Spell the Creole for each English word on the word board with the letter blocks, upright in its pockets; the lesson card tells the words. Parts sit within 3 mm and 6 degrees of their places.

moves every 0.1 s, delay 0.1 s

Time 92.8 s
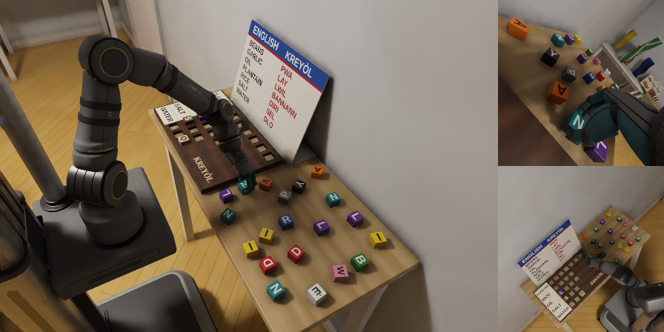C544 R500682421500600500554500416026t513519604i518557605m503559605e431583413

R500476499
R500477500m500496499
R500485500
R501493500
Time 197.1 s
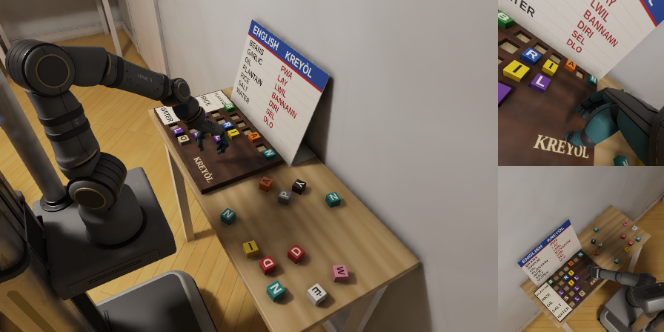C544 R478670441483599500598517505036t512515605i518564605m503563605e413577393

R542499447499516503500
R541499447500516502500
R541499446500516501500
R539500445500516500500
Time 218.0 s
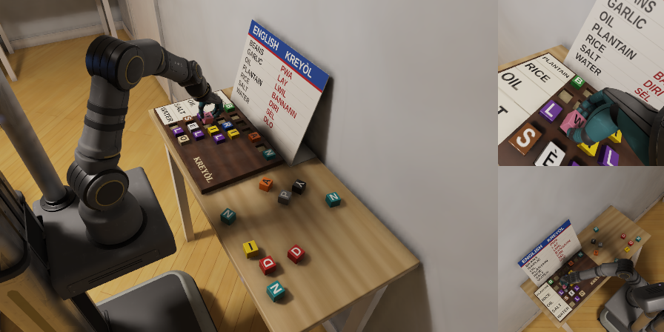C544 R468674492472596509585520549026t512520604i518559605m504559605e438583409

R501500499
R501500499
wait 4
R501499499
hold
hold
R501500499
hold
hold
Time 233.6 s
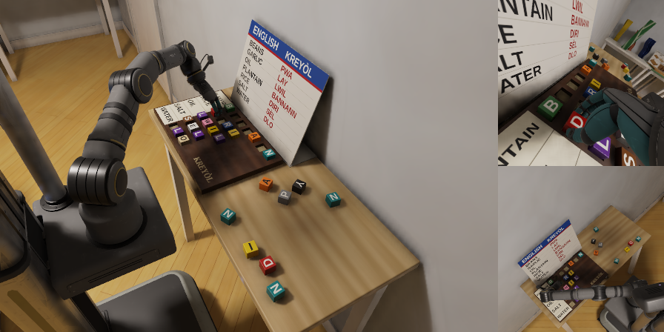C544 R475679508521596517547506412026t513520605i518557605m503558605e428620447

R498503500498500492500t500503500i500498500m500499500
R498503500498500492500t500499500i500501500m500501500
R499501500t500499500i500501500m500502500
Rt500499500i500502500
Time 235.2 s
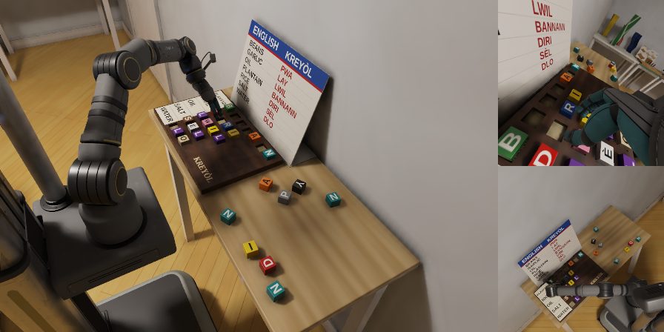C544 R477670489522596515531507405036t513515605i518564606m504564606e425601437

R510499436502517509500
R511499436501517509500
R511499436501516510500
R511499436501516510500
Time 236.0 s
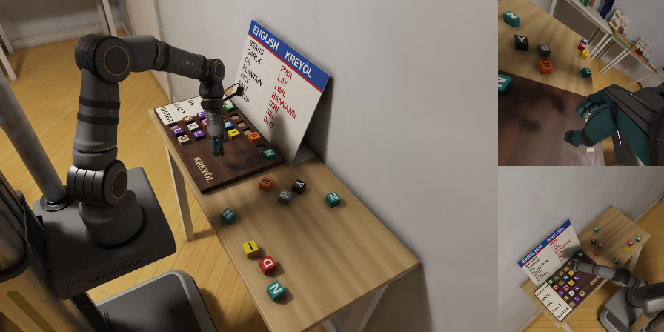C544 R483670442506599513488514402036t513515605i518564606m504564606e431583414

R510500437499517509500
R510499437499516509500
R510500437499516509500
R511502438498516508500
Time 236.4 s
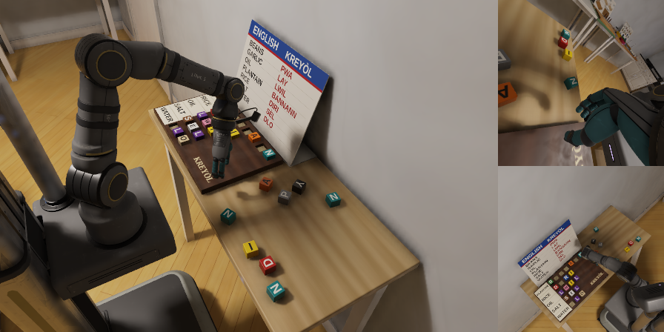C544 R486670419497599512466511407036t513515605i518564606m504564606e434581407

R510505439498516508500
R509510446497516508500
R507515455497516508500
R506518470497513507500
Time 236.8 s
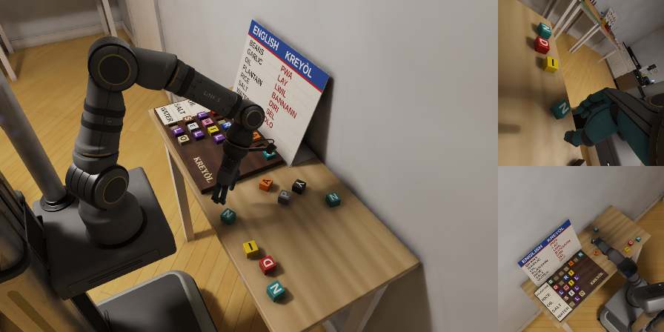C544 R489673399490599511447504415036t513515605i518564606m504564606e440583407

R504517483498510505500
R502512493
hold
R500502500
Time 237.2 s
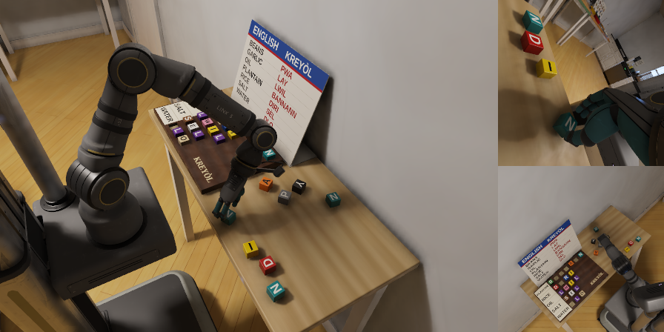C544 R489678394486598510439500420036t513515605i518564606m504564606e446586410

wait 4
R500500500
hold
hold
R500509500t500506500i500494500m500494500
R499516500500499500500
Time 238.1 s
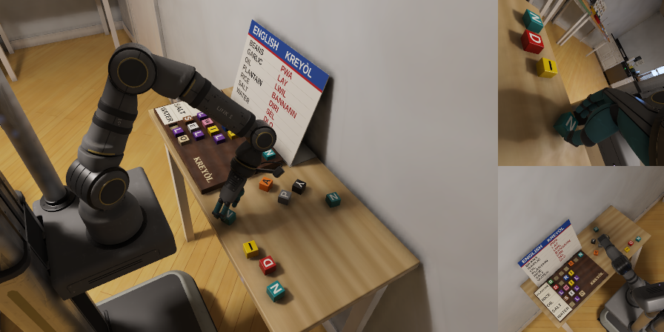C544 R489678395486599510440500420036t513515605i518564606m504564606e445586410

R499515500t500506500i500494500m500494500
Rt500501500i500496500m500494500
R500502500t500505499i500497499m500498499
Rt501510497i499495498m500498498
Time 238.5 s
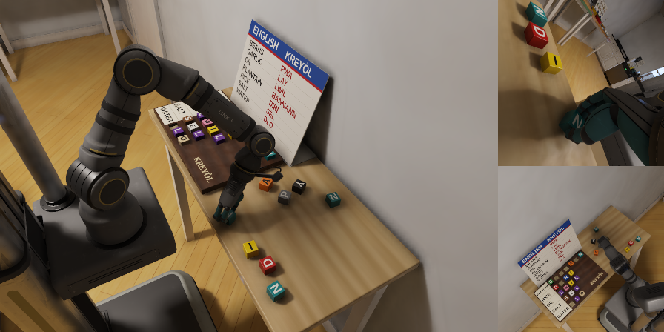C544 R489683395486598510440500420027t512518605i518558606m503558606e447588412

R501499501t501514496i499494498m500497498
R501495500t501513497
R501487500i500493499
R500480500t501511498
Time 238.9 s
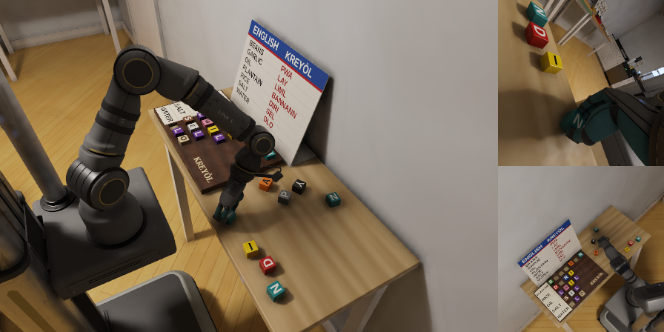C544 R489682395486599510440500420026t513520604i517558605m503558605e446587411

R500476500
R500477499
R501485499
hold
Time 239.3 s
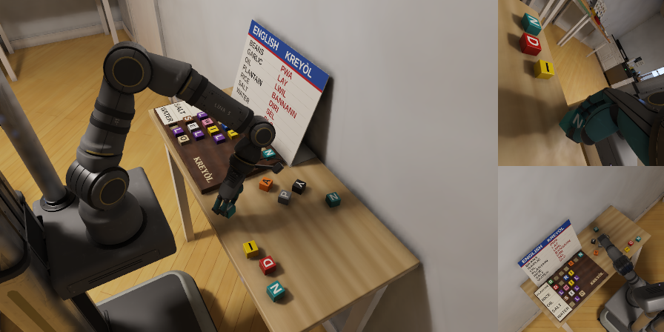C544 R489674395486599510440500420026t513520605i518558606m503558605e443584408

hold
R500500500
hold
R500499500500499500500
R501495503500496499500
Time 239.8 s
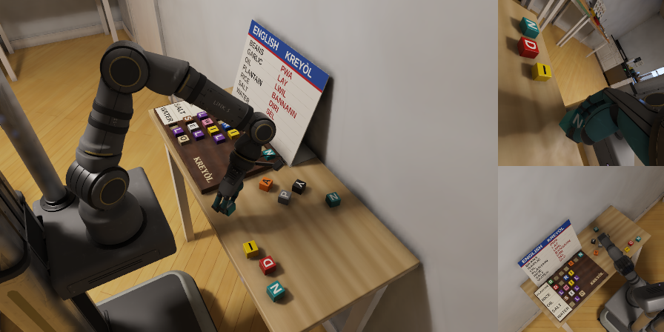C544 R489673395486599510440500420026t513520605i518558606m503558605e443584408

R503491507500491498500
R504489512500485496500
R505491515500481495500
R505493518500479494500
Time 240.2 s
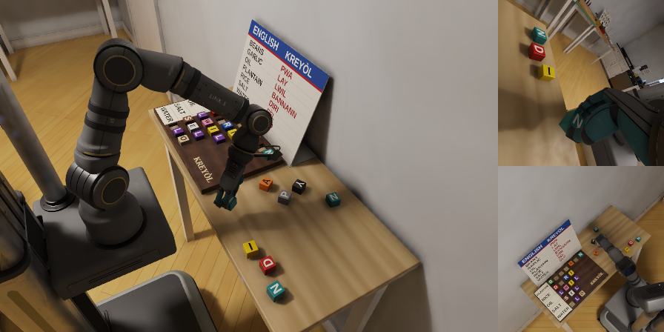C544 R490670399489599508454502411026t513520605i518558606m503558605e439582406

R506495519500478494500
R506496519499478495500
R506497518499478495500
R506497519499479495500t500511497i500492498
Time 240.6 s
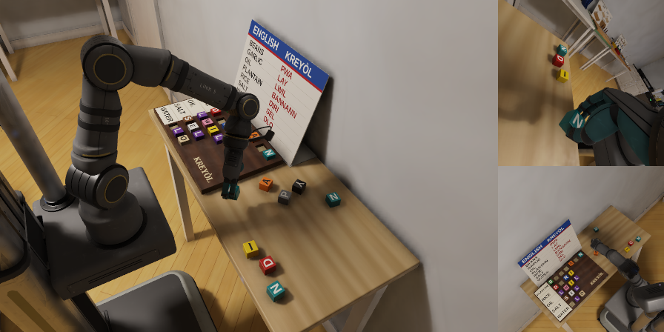C544 R492668405494600505481503402026t513520605i518558606m503558605e435580405

R506498519499478495500
R506498519498478495500
R506499519498478495500
R507499519498478495500
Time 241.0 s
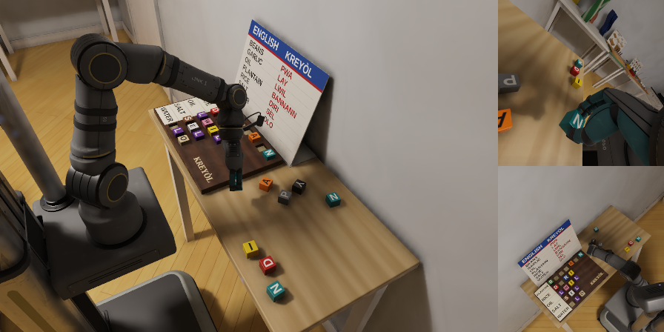C544 R495667412499600502509502400026t512520604i518558605m503558605e432580404

R506499519498478496500
R506499519497478496500
R506500519497478496500
R506500519496478496500
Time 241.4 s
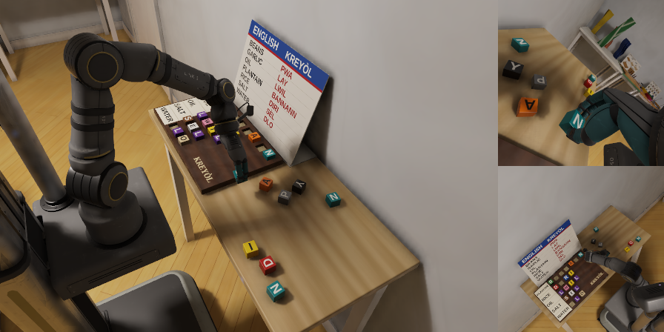C544 R497667419504600499536497407026t512520604i518558605m503558605e430579404

R506500519496478496500
R506500519496478497500
R506500519496478497500
R507500519496479497500
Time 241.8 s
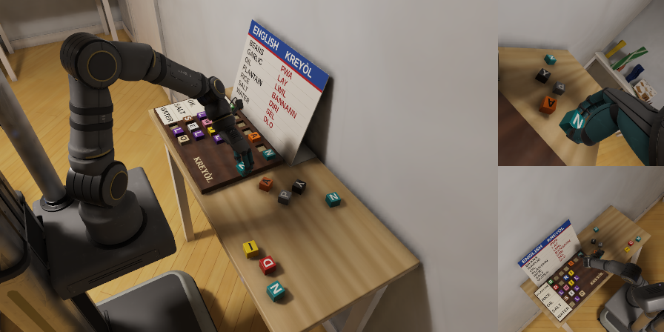C544 R499667425509600496558491419026t512520604i518558605m503558605e429579404

R506500519495479497500
R506500519495478497500
R506500519494478497500
R507500519494478497500
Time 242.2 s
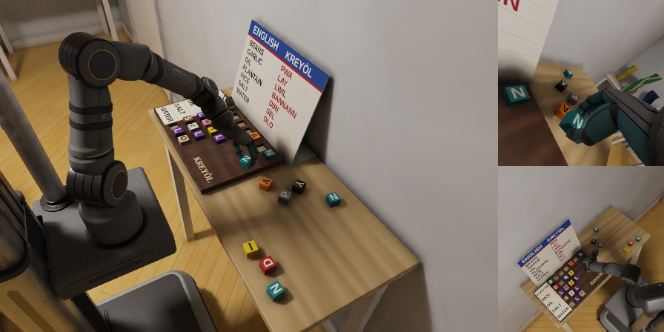C544 R502667433515599492579483441026t512520604i518558605m503558605e428579405

R506500519494478498500
R506500519494479498500
R506500519494479498500
R506500519493479499500
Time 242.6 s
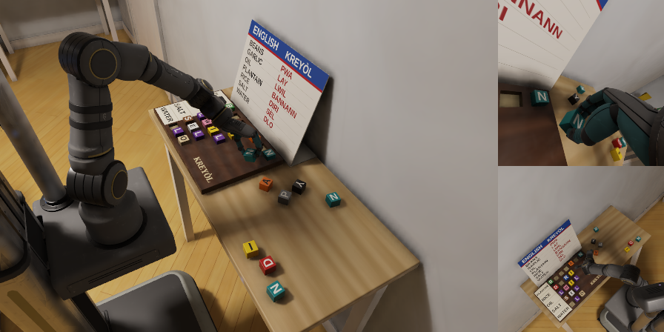C544 R504667440520597488591477466026t512520604i518558605m503558605e428580407

R506500518493478499500
R507500518493479499500
R507500518493479499500e498502505
R507501519492479499500
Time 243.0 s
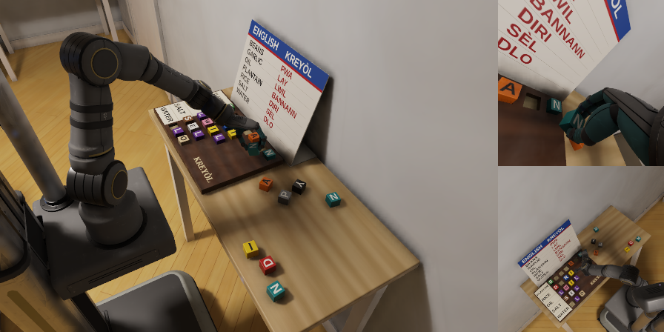C544 R506668447525596485596474494026t512520604i518558605m503558605e428580408

R506501519492479499500
R506501519492479499500
R506502519492479500500
R506503519491479500500
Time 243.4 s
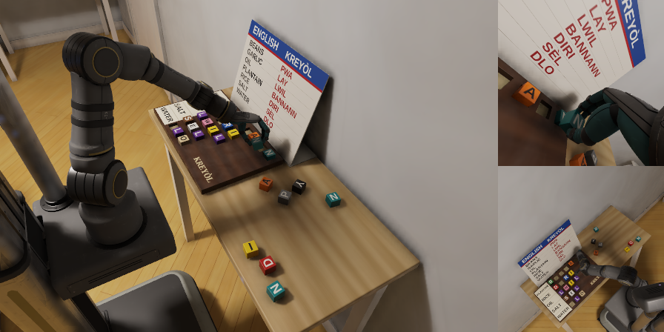C544 R509668454530594482594474522026t512520604i518558605m503558605e428581410

R506504519491480500500t502511498
R506506518492482500500
R506508517494485500500
R504512512496491500500
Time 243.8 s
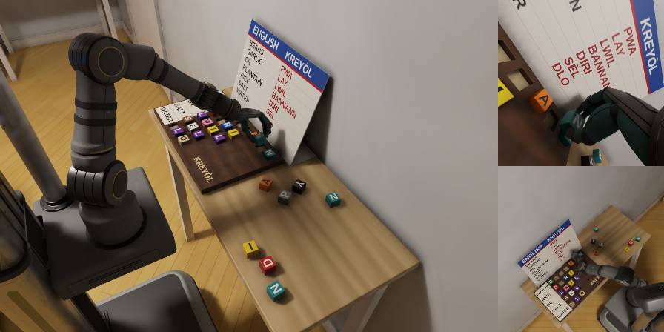C544 R511670461534592479586478546026t513520604i518558605m503558605e429583414

R503514506498496500500
R502512502
R501507500
hold
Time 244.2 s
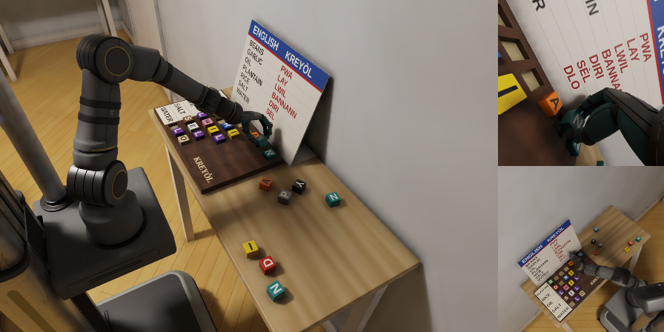C544 R512675463535591479584479550026t513520604i518558605m503558605e430585417

hold
hold
R501504499
R501508499500501500500
R500508500
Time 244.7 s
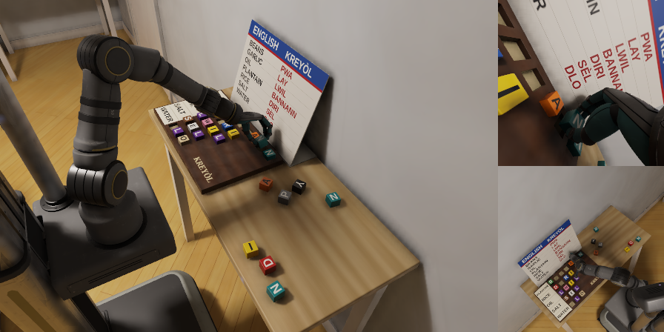C544 R512675463535591479584479549026t513520604i518558605m503558605e430586418

R499505500
R498502501
R498501500
R499502500501500503500
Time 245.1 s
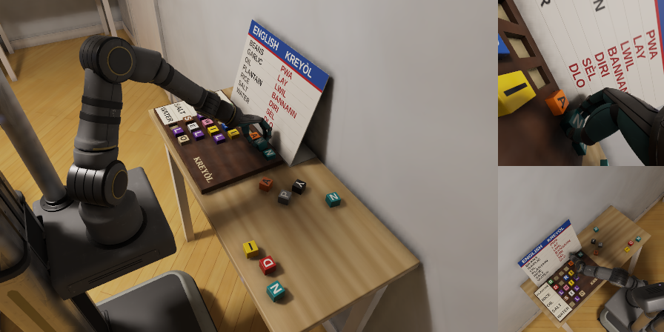C544 R511677463535591479585479549026t513520604i518558605m503558605e430586419

R502503499502500507500
R505505498504500514500
R507505497505500518500
R505503498504500514500
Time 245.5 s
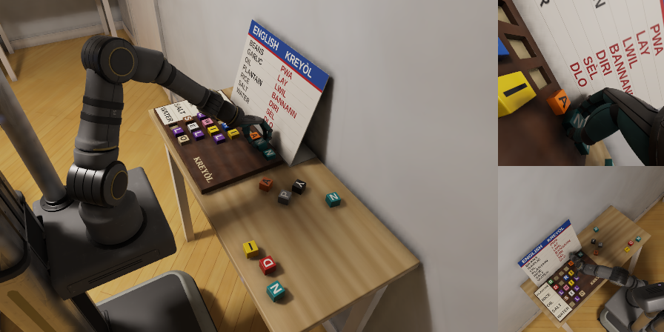C544 R512679463525595481587487548026t512521604i518559605m503559605e434586417

hold
hold
hold
hold
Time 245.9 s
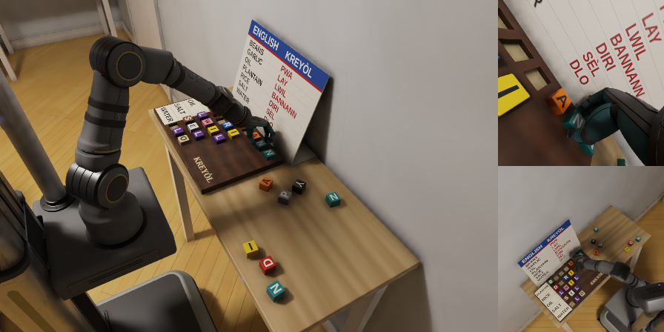C544 R512680462516597484588494548026t513520605i518558605m503559605e437585415

hold
R503502499502500505500t500508498i499494498m500497499
R504503499503500508500t500503500i500498500m500499500
R504503498503500508500t500499500i500501500m500501500
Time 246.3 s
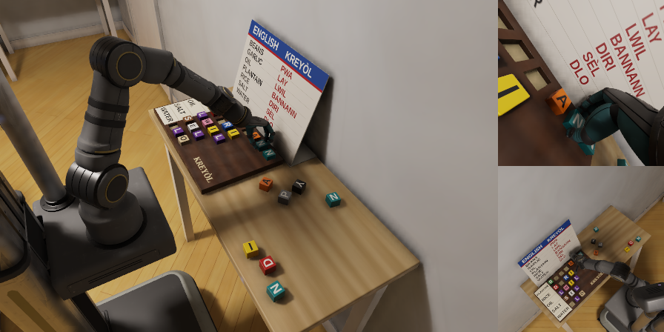C544 R512680462513598485588496548026t512520605i518558605m503559605e439586414

Ri500502500m500502500
Rt500499500i500502500m500502500
R500501499t500498500i500503500m500503500
Rt500496500i500506500m500504500
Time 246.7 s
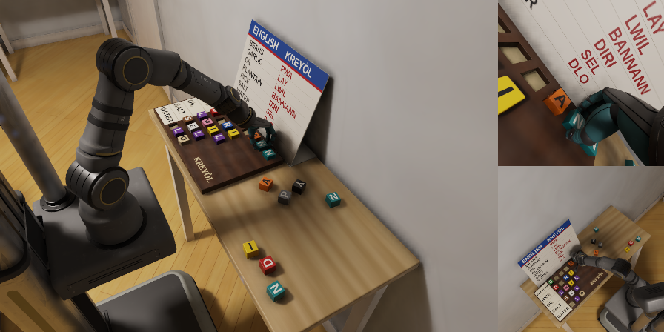C544 R513680462508599487588499548029t512518605i518559605m503561606e441585412

R500500499t500496500
R500496499t501496500i500506501
R501490499
R502482497t500500499i500501500
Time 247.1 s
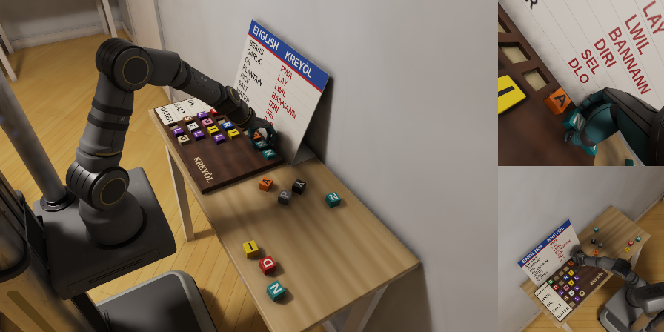C544 R512680462508599487588499548038t513514605i518566606m503564606e441585412

R504476492t500501500i500498500
R510477480
R517482467i500498500
R523489456
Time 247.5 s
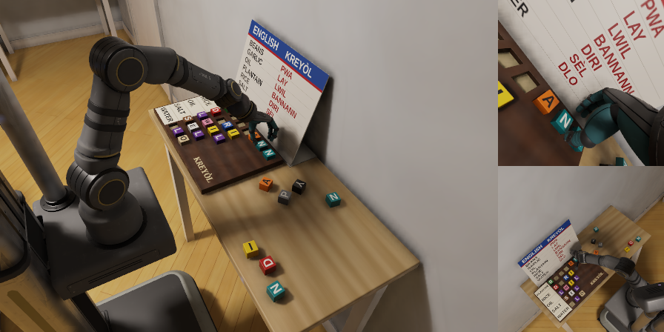C544 R515672458508599487588499548038t513514605i518565606m503564606e440582405

R526495450
R530498448
R534499449
R538500452
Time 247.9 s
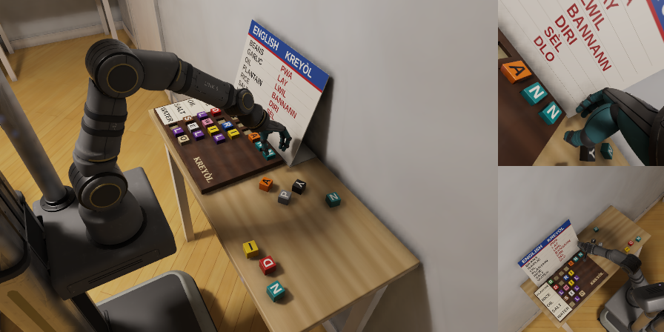C544 R524670440508599487588499548037t513515605i518564606m503564606e442581397

R541500455
R545500459501500500500
R548500461503501501500
R550502464507504503500
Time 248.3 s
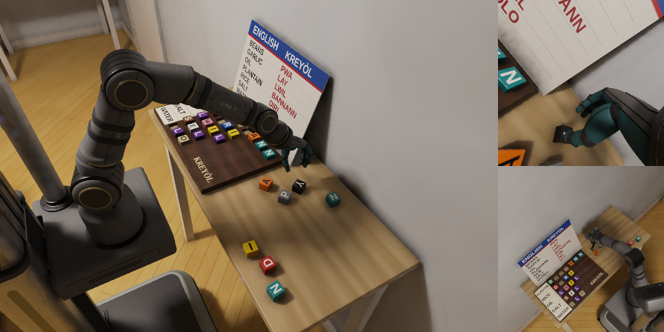C544 R539670424507599488588499548037t513515605i518564606m503564606e452585389

R549505465512507505500
R544511469516509507500
R536516474518510507500
R523518483516509507500
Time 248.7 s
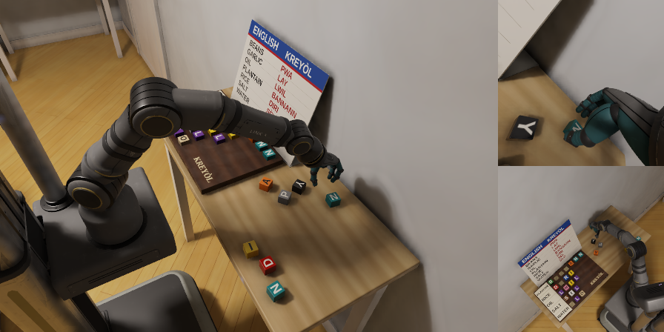C544 R554672413501600499591499541037t513515605i518564606m503564606e462592381

R513516491512507505500
R505511497507503503500
R502506499
R500502500
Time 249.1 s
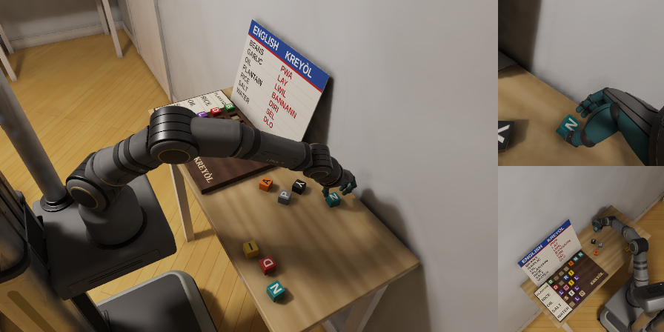C544 R560678409494598516595500533037t513515605i518564606m503564606e469601374

hold
hold
hold
R500508501t500505500i500494500m500494500
R499516502
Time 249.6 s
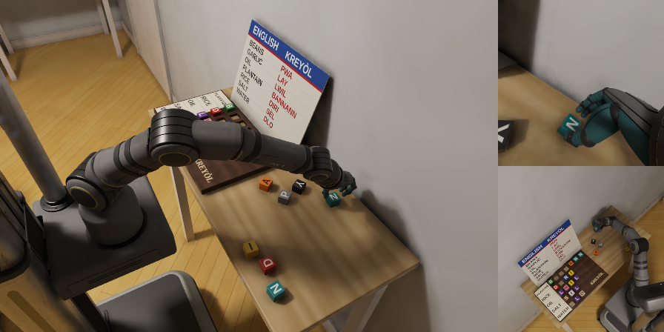C544 R560678409494598517594500533037t513515605i518563606m503564606e470601374

R499515501t500505500i500494500m500494500
Rt500505500i500494500m500494500
R500502500t500501499i500498499m500499499
R500501500t500506499i500496499m500499499
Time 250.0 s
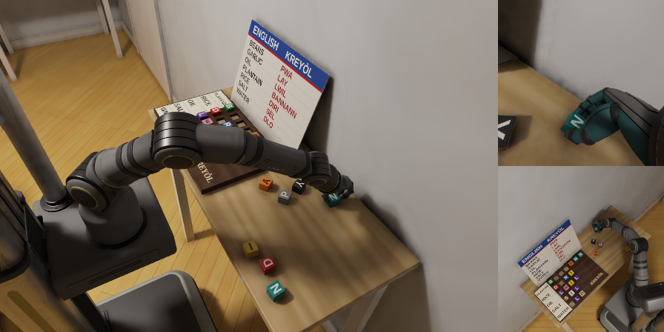C544 R560682409494598517594500533027t513518605i518558606m503558606e471603374

R500499500t500510498i499494498m500498499
R500495500t500512497i499493498m500497499
R500487500
R500480500t501512497i500492498m500496499
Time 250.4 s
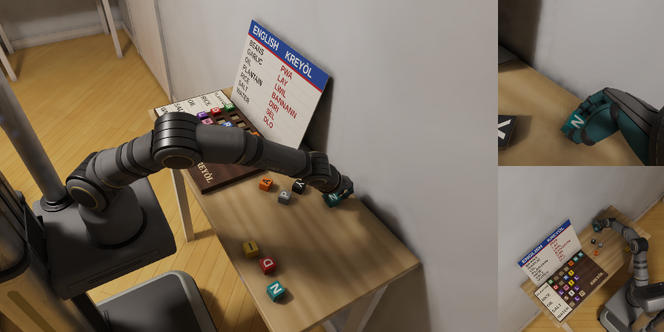C544 R560682409494598517594500533026t513519604i517557605m503558605e470602374

R500476500t501511498
R500477500
R501484500
hold
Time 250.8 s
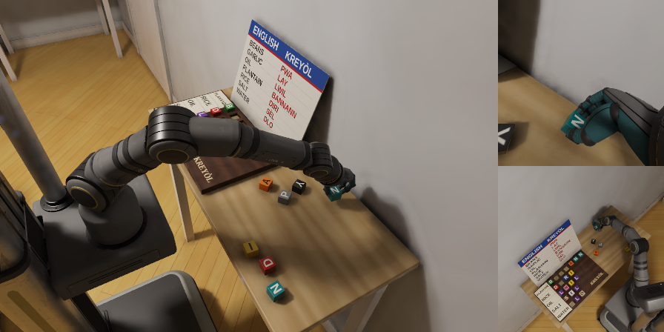C544 R560674409494598517594500533026t513519604i518557605m503558605e468599374

hold
hold
R499491501500504502500
R498482503499509504500
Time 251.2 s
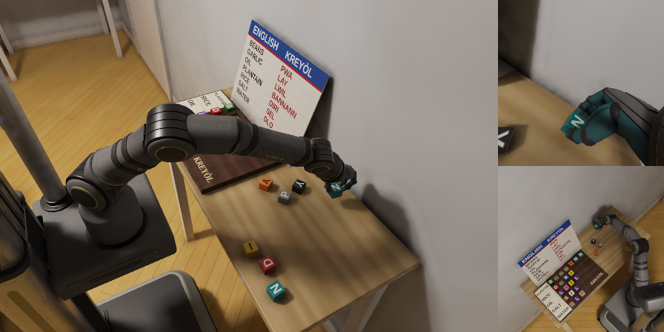C544 R560672409494598517595500532026t513519604i518557605m503558605e468599375

R493470510499514506500
R486464519500518507500
R477465530501520508500
R470473538502521508500
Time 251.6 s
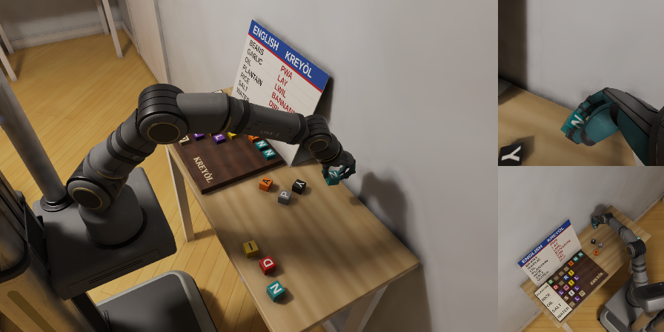C544 R556661416489598519599509512026t513519604i518557605m503558605e461591384

R467483543502520507500
R465490544503521507500
R464495546504521506500
R463498546504521505500
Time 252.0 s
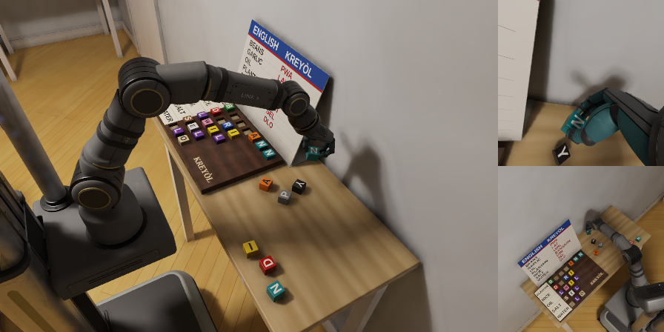C544 R543656432487596526598517486026t513519604i518557605m503558605e452586394

R463499546505520504500
R463500546505520503500
R463500546505521502500e484496514
R463500546504521500500
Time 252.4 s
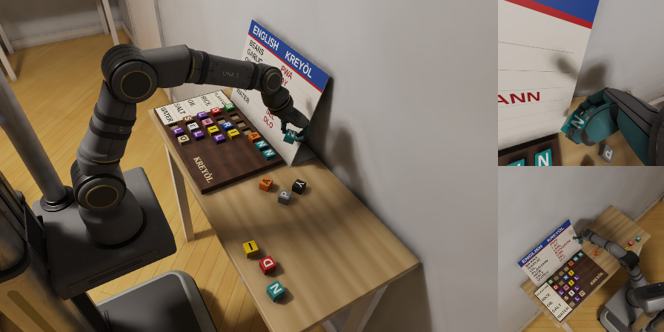C544 R530656449491593534590522463026t513519604i518557605m503558605e445583401

R462500546504521499500
R462500546503520499500
R462500547503520499500
R463500547502520498500
